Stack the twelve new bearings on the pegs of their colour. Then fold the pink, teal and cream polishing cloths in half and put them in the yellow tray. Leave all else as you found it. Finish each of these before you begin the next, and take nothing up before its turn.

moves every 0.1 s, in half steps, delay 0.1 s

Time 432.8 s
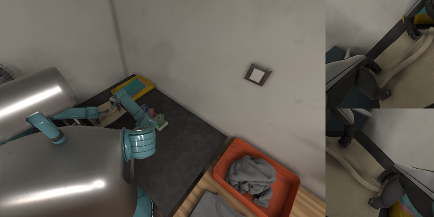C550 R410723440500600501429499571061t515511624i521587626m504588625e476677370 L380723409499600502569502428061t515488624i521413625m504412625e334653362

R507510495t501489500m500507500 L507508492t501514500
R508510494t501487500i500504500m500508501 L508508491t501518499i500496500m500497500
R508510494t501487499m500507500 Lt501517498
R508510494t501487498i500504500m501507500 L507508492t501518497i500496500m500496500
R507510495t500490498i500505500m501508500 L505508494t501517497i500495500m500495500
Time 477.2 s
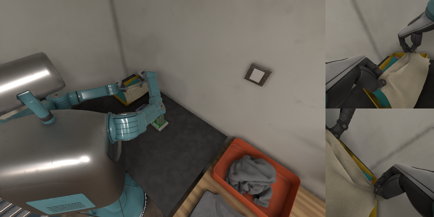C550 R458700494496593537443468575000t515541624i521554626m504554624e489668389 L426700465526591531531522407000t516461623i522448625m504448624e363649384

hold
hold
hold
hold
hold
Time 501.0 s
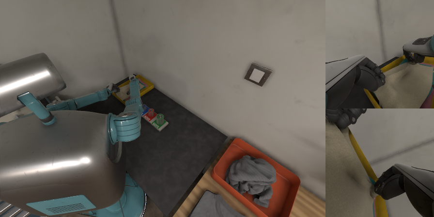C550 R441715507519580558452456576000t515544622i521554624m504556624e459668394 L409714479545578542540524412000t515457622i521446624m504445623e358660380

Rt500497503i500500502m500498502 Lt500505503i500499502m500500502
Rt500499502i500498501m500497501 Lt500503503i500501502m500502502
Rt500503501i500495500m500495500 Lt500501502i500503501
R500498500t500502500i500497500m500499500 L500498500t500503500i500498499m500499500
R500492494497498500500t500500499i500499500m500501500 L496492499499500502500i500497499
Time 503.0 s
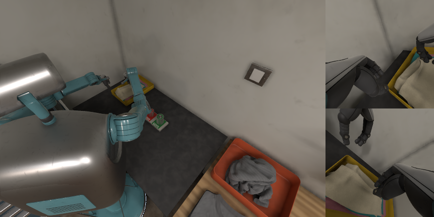C550 R432700485504599514446490584004t515537624i521556625m504556625e468669393 L394697475528594519534509407032t515476624i521430625m504430625e342646386

R482498472475500505500 L486494501493502508500t501506500i500494500m500494500
R481500473475498505500 L486494501495504506500t501504500i500497500m500497500
R481498473475498505500 L485496503495504506500t500506500i500494500m500494500
R479498472475500505500 L485496503495502506500t500503500i500497500m500497500
R481500470475500505500 L489498504495502506500t500506500i500494500m500494500
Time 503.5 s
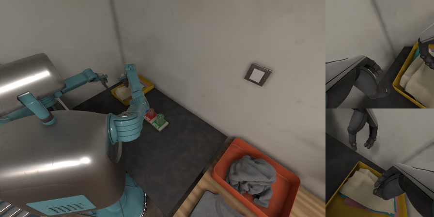C550 R427699476499600491445507583004t515537624i521556625m504556625e465665396 L389695476522597512532505405045t515483624i521423625m504423625e343644387

R482500472475500505500 L489498504496504505500t500503500i500497500m500497500
R484500476478500505500 L492498503499504504500t500507500i500494500m500494500
R486500480482500503500 L492498503499502504500t500503500i500498500m500498500
R490500487487500502500 L496500502t500507500i500493500m500493500
R494500492492500501500 L499500502
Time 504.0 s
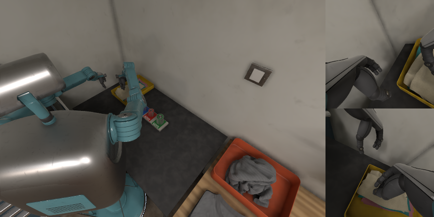C550 R422699468495595470445523580004t515537624i521556625m504556625e461661398 L386695476518598509529503404060t515491624i522416625m504416625e344642387

L499500502500502500500
hold
hold
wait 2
R502500501
hold
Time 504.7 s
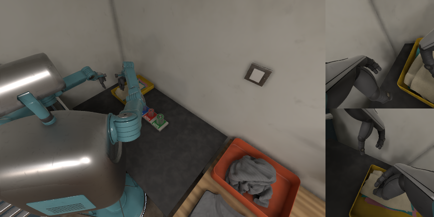C550 R421699467495594467445525580004t515537624i521556625m504556625e461660398 L386695477518598509528503404070t515495624i522411625m504411625e344642387

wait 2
Rt501500500i500502501
Rt519508498i501517503m499509503
Rt540523489i503551497m499531507
Rt546539474i504569483m499565498
Rt529548461i504565470m501581477
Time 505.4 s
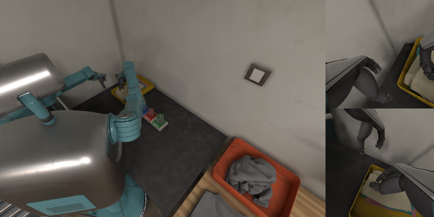C550 R422699467495594467445525580019t545550620i523591627m503578632e461660398 L386695477518598509528503404070t515495624i522411625m504411625e344642387

Rt504545461m501561471
Rt491530473i501516485
Rt496511489i500502498m500506494
Rt497500501i501493506m500485512
Rt494492511i502483515m500435522
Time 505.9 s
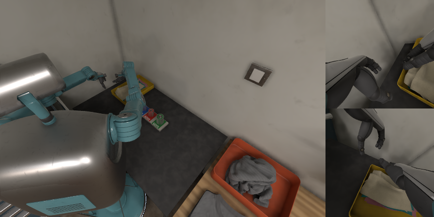C550 R422699467495594467445525580029t561601575i526641600m504649606e461660398 L386695477518598509528503404070t515495624i522411625m504411625e344642387

Rt486485516i502479516m501399491
Rt477481515i501478514m501413447
Rt479486508i501485508
Rt487491505i500491504
Rt496496500i500496502
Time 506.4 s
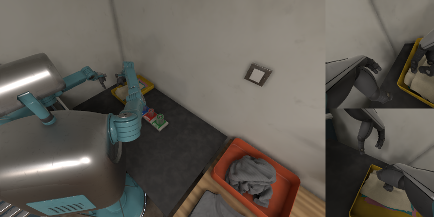C550 R422699467495594467445525580000t535581594i529613620m505540572e461660398 L386695477518598509528503404070t515495624i522411625m504411625e344642387

Rt499498500m500501494
hold
R499502502502496501500t500499500
R499504502503492500500t499499500
R497508500505484497500
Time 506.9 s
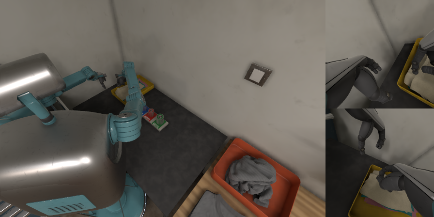C550 R421699468496595468443524578000t533578594i529610621m505540564e461660398 L386695477518598509528503404070t515495624i522411625m504411625e344642387

R497510500508478497500
R497512500507476498500
R499512502507476498500
R497512500508476499500
R497512500510474498500
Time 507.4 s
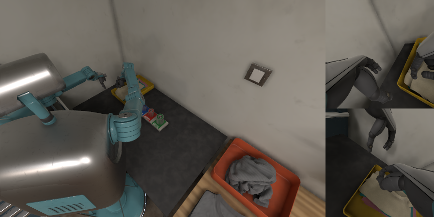C550 R421702468504597474429521567000t532578594i529610621m505540564e460659399 L386695477518598509528503404070t515495624i522411625m504411625e344642387

R499514502508474497500
R497512503507476498500
R497512500507476498500
R497512500508476497500
R497512500508476497500
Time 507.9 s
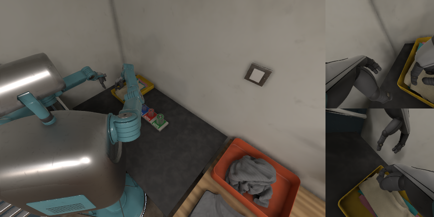C550 R421706469511598483416518550000t532578594i529610621m505540564e459657400 L386695477518598509528503404070t515495624i522411625m504411625e344642387

R497512500507478498500
R497508500506484500500
R500508500503490500500
R500516497
R498524496
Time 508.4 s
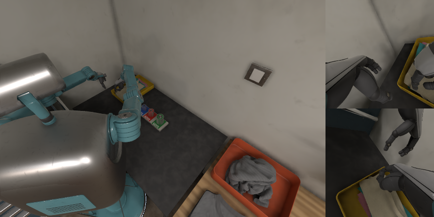C550 R421709469514598490409517538000t532578594i529610621m505540564e457656400 L386695477518598509528503404070t515495624i522411625m504411625e344642387

R498528493
R500524494
R501522498
R503522500
R503518500
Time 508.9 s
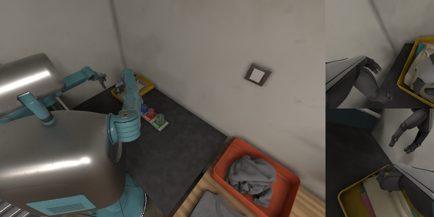C550 R420716468514598490409517538000t532578594i529610621m505540564e457658399 L386695477518598509528503404070t515495624i522411625m504411625e344642387

R501516498
R503514497
R504512498
hold
hold
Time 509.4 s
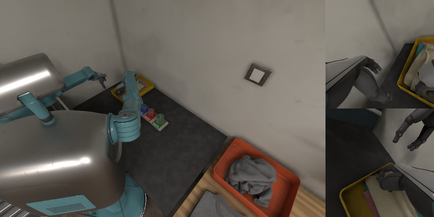C550 R421719467514598489409517538000t532578594i529610621m505540564e457659399 L386695477518598509528503404070t515495624i522411625m504411625e344642387

hold
hold
R503502497
R504504495
R508504494
R509502492
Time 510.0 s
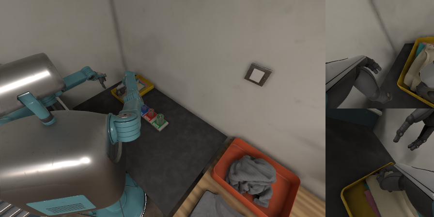C550 R422719467514598490409517538000t532578594i529610621m505540564e457660398 L386695477518598509528503404070t515495624i522411625m504411625e344642387

R511502491
R509500489
R508502491
R509502492
hold
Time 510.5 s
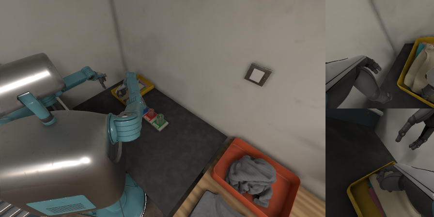C550 R424720465514598490409517538000t532578594i529610621m505540564e461665396 L386695477518598509528503404070t515495624i522411625m504411625e344642387

hold
hold
hold
R501502498
R504504495501498498500
R505506494
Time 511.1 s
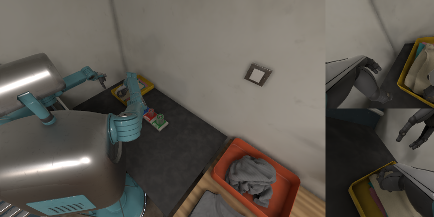C550 R425720464514598490409517538000t532578594i529610621m505540564e462666395 L386695477518598509528503404070t515495624i522411625m504411625e344642387

R507506495500500500500
R507506495
R508506494
R508506494i500497501
R509506492
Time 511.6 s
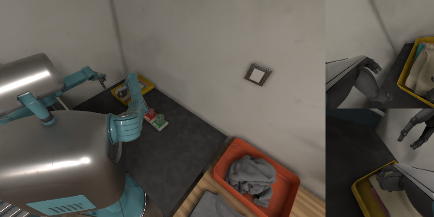C550 R426720463514599491409516538000t532578594i529612621m505540564e464668394 L386695476518598509528503404070t515495624i522411625m504411625e344642387

R509504492
R509504492i500497501
R508504494i500496501
R507504495
R505504497
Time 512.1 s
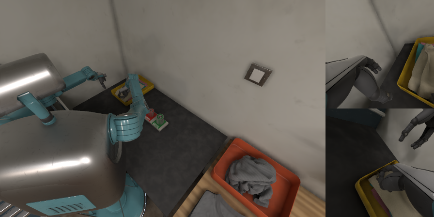C550 R428720461514599491409516538000t532578594i529609621m505540564e466670392 L386695476518598509528503404070t515495624i522411625m504411625e344642387

hold
hold
R501504498
hold
Ri500499501
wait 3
R500508500
R500510503
R499510504
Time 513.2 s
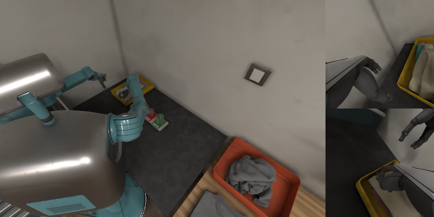C550 R428720461514599491409516538000t532578594i529609622m505540564e466671392 L386695476518598509528503404070t515495624i522411625m504411625e344642387

R498508506
R497508510i499500500
R495508512i499501500
R495508512
R497508510i498501500
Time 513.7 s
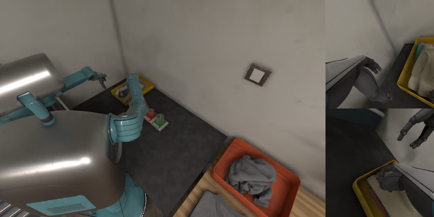C550 R427720463513599491409516538000t532578594i530609622m505540564e464668394 L386695476518598509528503404070t515495624i522411625m504411625e344642387

R497508510
R497508510
R498508506
R499508504
hold
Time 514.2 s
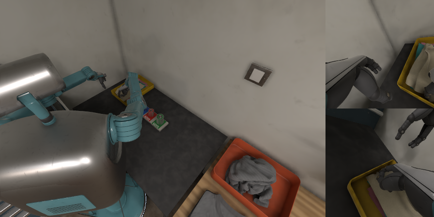C550 R426720466513599491409516538000t532578594i529610622m505540564e462664396 L386695476518598509528503404070t515495624i522411625m504411625e344642387

Ri498500499
hold
hold
R500504500
R500498500i499500501
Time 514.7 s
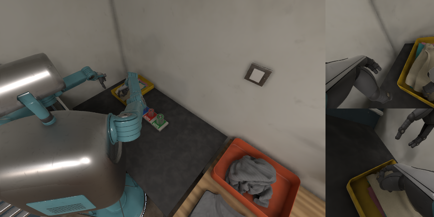C550 R426721466513599491409516538000t532578594i528610620m505540564e461664396 L386695476518598509528503404070t515495624i522411625m504411625e344642387

R499488502
R497480500
R496476499502502501500i500499501
R493478496505504504500i501499500
R492482493506506508500
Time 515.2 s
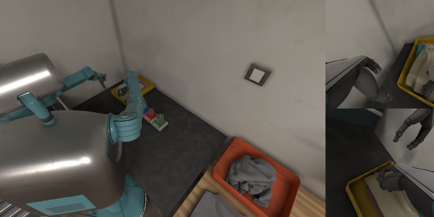C550 R425716466513599491409516539000t532578594i528610622m505540564e463665396 L386695477518598509528503404070t515495624i522411625m504411625e344642387

R489482491506506511500
R487482491508506512500
R485482490508506512500
R487482491508508512500
R487482491508508512500e520520483
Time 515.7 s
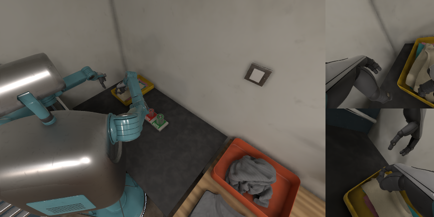C550 R421711464503600498411504545000t532578594i528609621m505540564e466673390 L386695477518598509528503404070t515495624i522411625m504411625e344642387

R491486492505504510500e522512490
R494492495502502507500e518506494
Re510502498
hold
hold
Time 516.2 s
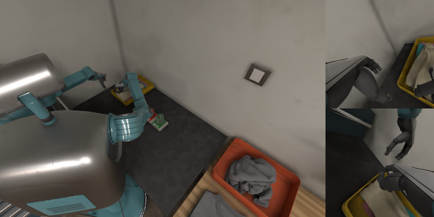C550 R419709463497600501412497548000t532578594i528609621m505540564e470675389 L386695477518598508528503404070t515495624i522411625m504411625e344642387

hold
Rt500494508i498500501
Rt498474523i494499502m501501503
Rt491438532i491495503m501502507
Rt486430523i492496502m501501507
Rt486438506i493497501m500501506
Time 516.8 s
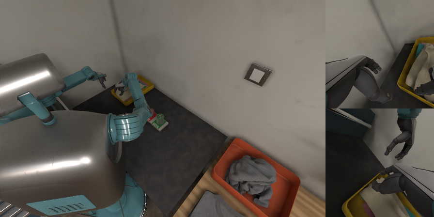C550 R419709463497600501412497548021t528538624i521607624m506542569e470675389 L386695477518598509528503404070t515495624i522411625m504411625e344642387

Rt490465496m500502504
Rt495482496
Ri499500500
hold
hold
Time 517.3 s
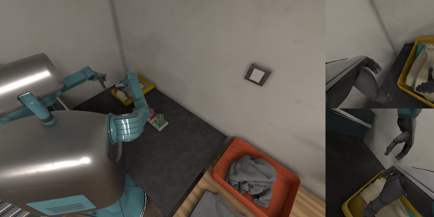C550 R419709463497600501412497548070t515489623i516606624m506544574e470675389 L386695477518598509528503404070t515495624i522411625m504411625e344642387

Rt500499500m500500501
Ri502500500m500501510
Ri504500500m498513534
Ri505501500m498543547
Rm498557537
Rm500549516
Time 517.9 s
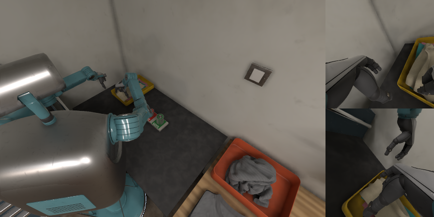C550 R419709463497600501412497548077t515488623i519603625m504557610e470675389 L386695477518598509528503404070t515495624i522411625m504411625e344642387

Rm501521502
Rm500509499
hold
R500500500500502500500t500501500i500499500m500501500 L500498500t500499500i500502500m500502500
R499500502t500505501i500497501m500497500 L502492501
